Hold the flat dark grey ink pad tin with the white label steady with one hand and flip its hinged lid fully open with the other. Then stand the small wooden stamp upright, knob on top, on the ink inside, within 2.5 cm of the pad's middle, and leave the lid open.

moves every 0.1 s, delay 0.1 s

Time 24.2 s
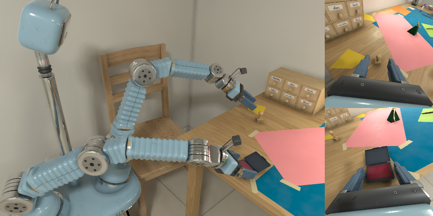C531 R571664412579554531536501407091e445639399 L600648492580556479474500403052e477603481

hold
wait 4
R498498501
hold
hold
hold
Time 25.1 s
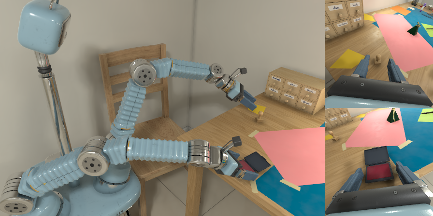C531 R571664412579553531536500407094e445638399 L600648492580556479474500403052e477603481

R490487496 L508507497
R481477491 L518516494500500500492
R472471481 L523521493
R467476472 L521520494
R463479462 L517515494500500499500
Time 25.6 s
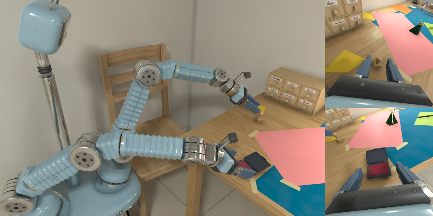C531 R566657409579553531536500407094e439630397 L606653490580556479474500403044e482606484

R461481459 L513512496500500499460
R461482457 L507506498500500499460
R463483459 L502501499500500500470
R468485464 L499499500
R475488473
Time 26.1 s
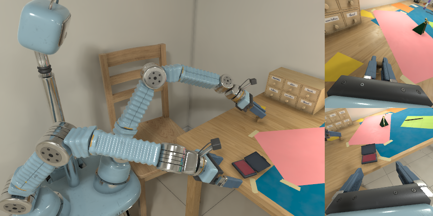C531 R549649390579553531536500407094e423616385 L612659488580556479474500403018e487609487

R485493485
hold
hold
hold
R499498500
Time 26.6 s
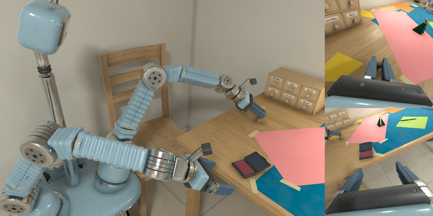C531 R542646382579553531536500407094e418613382 L612659488580556479474500403018e487609487

hold
L498496500
L497483497
L494468491
L488463480500501499500
L482469468500502499500
L477482458500504500500
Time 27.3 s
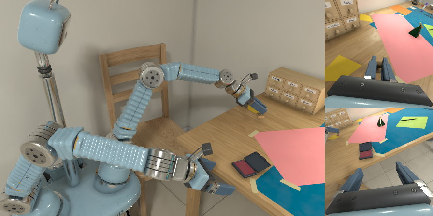C531 R542646382579553531536500407094e418613382 L610650485580556478474500403018e484607485

L474491452500505500500
L472497449500505500500
L472498448500505500500e478490485
L472498448500505500500e480492484
L472499449500505501500
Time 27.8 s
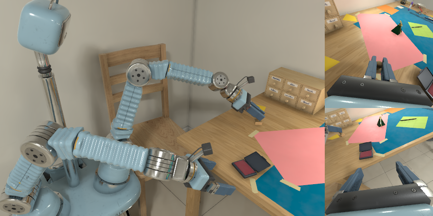C531 R542646382579553531536500407094e418613382 L599646462579555473467500405018e473601478

L472499449500505500500
L472498448500506500500
L472498448500506500500
L472498450499505500500
L475500455499504500500
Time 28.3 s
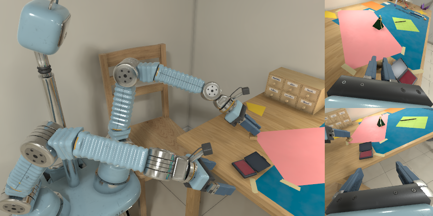C531 R542646382579553531536500407094e418613382 L585646435576556466459501409018e462598470

L477502460500504500500
L481505465500504500500
L482506469500504500500
L484505472500503500500
L486504476500502500500
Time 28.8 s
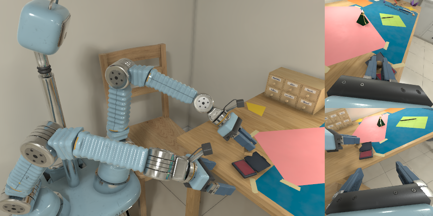C531 R542646382579553531536500407094e418613382 L576648418574556462454500411018e459597466

L490502484500502500500
L494500492
hold
hold
L499498500
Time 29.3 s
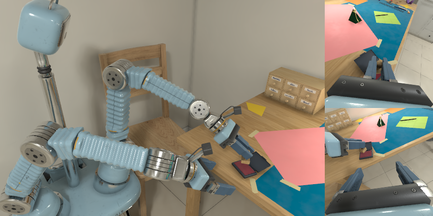C531 R542646382579553531536500407094e418613382 L573650411573556460452500413018e458597463

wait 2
L498508499
L498518498
L498519498
L498511500
L498504500
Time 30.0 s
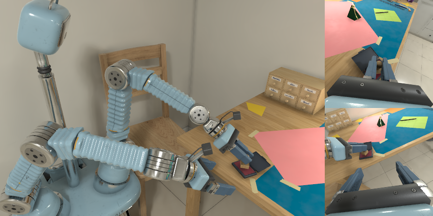C531 R542646382579553531536500407094e418613382 L573656410573556460452500412018e460598464

hold
hold
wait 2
L498501501
L498499501500500502528
hold
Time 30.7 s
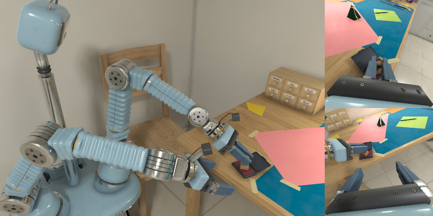C531 R542646382579553531536501407094e418613382 L573656410573555460452501413018e460598464

hold
hold
L497495501
L491488505
L483480509e476497499
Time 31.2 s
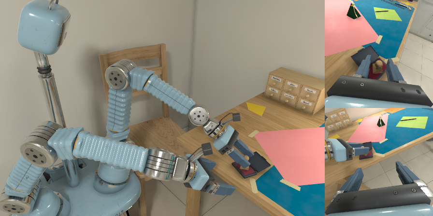C531 R542646382579553531536500407094e418613382 L572656411572556460452500412046e458597464

L477474512e468498498
L475470514
L471464517
L467458519
L468460517
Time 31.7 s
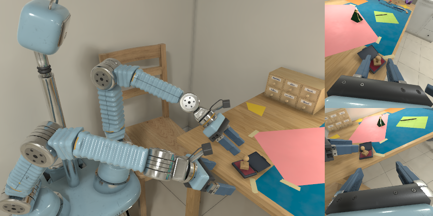C531 R542646382579553531536501407094e418613382 L562644416572556460452500413046e444597464

L474467514
L484480509
hold
hold
hold
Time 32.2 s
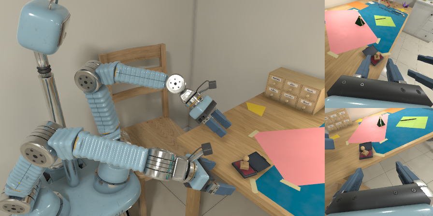C531 R542646382579553531536500407094e418613382 L552632422572556460452500413046e431599463

L499498500
hold
hold
hold
hold
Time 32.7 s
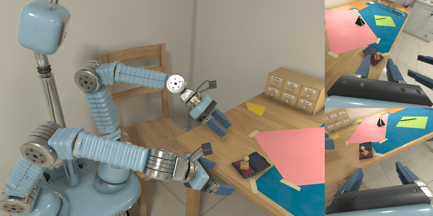C531 R542646382579553531536500407094e418613382 L552632422572556460452500413046e432599463

hold
hold
hold
hold
hold
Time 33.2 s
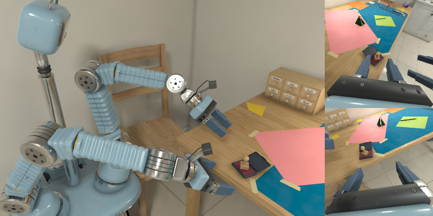C531 R542646382579553531536500407094e418613382 L552632422572556460452500412046e432599463

done
